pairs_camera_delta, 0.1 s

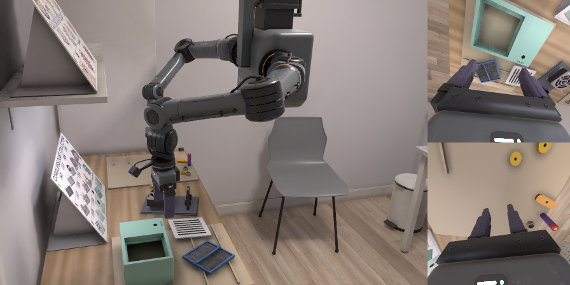R -269 41 1931, -2 93 36, 82 -18 54, 38. L -148 186 1205, -3 93 36, -41 -34 85, 94. Base. Camera 1653, 2 -93 -36

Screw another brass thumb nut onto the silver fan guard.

R: position x=-4 y=-12 z=+41 rotation rx=+0.2 ry=-8.4 rz=-3.3 | L: position x=+0 y=+0 z=+0 | base forward=+0 left=+0 turn_left=+0.0
